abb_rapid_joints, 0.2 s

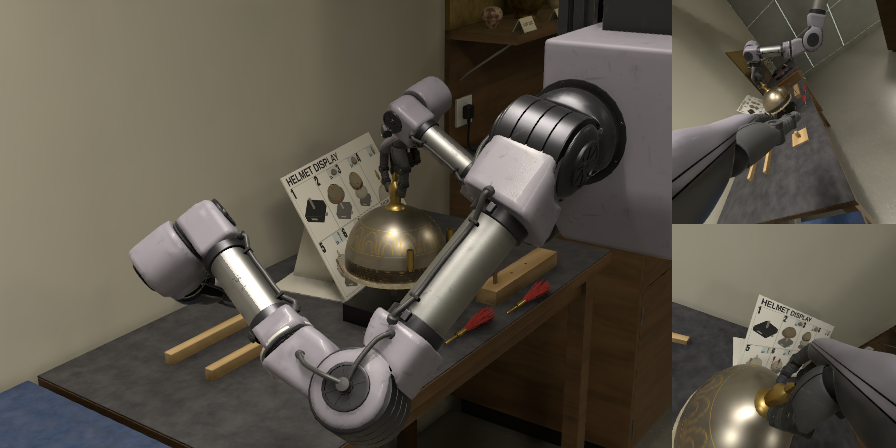R joints 37 3 84 -14 -88 23, 639 -339 1063, -1 -1 -100, 88 -47 -1, 17, tips 16 24 124, 22 69 126, 5 45 63, -12 43 56, -28 40 51. L joints 13 44 110 88 -88 -51, 459 311 1045, 6 -18 -98, -25 95 -19, 42, tips 69 -88 86, 30 -140 101, 5 -149 106, -20 -141 101, -44 -119 89. Torso joints 544. Base. Camera -460 1214 1674, 59 -73 -34, -78 -62 -3
T_ROB_R: MoveAbsJ [37.1,2.6,83.9,-14.4,-88.0,23.2], vmax, fine, tool0;
T_ROB_R: g_MoveTo 17.5;
T_ROB_R: Set_thumb [16.3,24.4,124.1];
T_ROB_R: Set_index [22.4,68.9,125.5];
T_ROB_R: Set_middle [5.0,44.8,62.7];
T_ROB_R: Set_ring [-11.8,43.4,55.7];
T_ROB_R: Set_little [-27.7,40.0,51.4];
T_ROB_L: MoveAbsJ [12.9,43.6,110.2,88.4,-87.8,-50.7], vmax, fine, tool0;
T_ROB_L: g_MoveTo 41.8;
T_ROB_L: Set_thumb [69.1,-88.0,86.3];
T_ROB_L: Set_index [29.9,-140.2,100.9];
T_ROB_L: Set_middle [5.0,-149.4,106.4];
T_ROB_L: Set_ring [-19.7,-140.9,101.4];
T_ROB_L: Set_little [-43.6,-119.2,88.6];
Set_torso [543.7];
Set_base [0.0,0.0,0.0];

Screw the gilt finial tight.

T_ROB_R: MoveAbsJ [36.3,10.0,87.7,9.3,-87.1,0.4], vmax, fine, tool0;
T_ROB_R: g_MoveTo 17.7;
T_ROB_R: Set_thumb [15.3,23.7,124.2];
T_ROB_R: Set_index [22.2,69.3,125.5];
T_ROB_R: Set_middle [5.0,44.2,69.1];
T_ROB_R: Set_ring [-11.8,42.1,61.1];
T_ROB_R: Set_little [-26.7,37.8,57.2];
T_ROB_L: MoveAbsJ [12.9,43.5,110.2,88.2,-87.9,-50.6], vmax, fine, tool0;
T_ROB_L: g_MoveTo 41.3;
T_ROB_L: Set_index [29.9,-139.7,101.3];
T_ROB_L: Set_middle [5.0,-148.9,106.9];
T_ROB_L: Set_ring [-19.6,-141.6,101.5];
T_ROB_L: Set_little [-43.5,-119.5,87.8];
